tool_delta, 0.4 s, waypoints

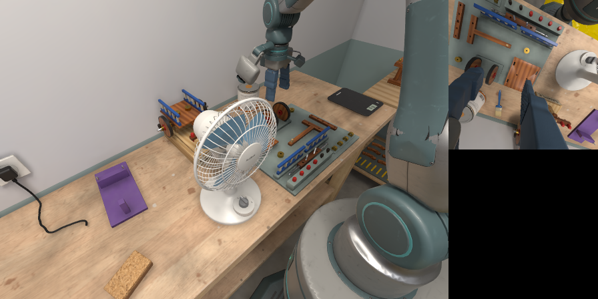R 141 402 658, 0 100 0, -69 0 -73, 69. Base. Camera 658, -3 70 71, 100 4 0

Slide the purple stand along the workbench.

R418632516500500550465 B500500500
